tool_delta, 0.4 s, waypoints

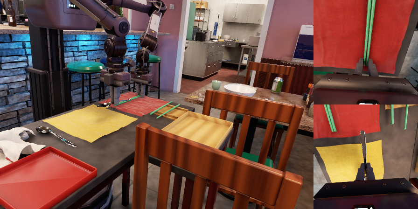R -144 296 855, 1 100 0, 84 -1 -54, 6. L -61 365 1185, 0 100 0, -86 0 51, 15. Base. Camera 379, 3 33 94, 100 -8 0

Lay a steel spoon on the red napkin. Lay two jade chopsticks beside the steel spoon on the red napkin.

R500500500500500500499 L500500500500500500515 B500500500
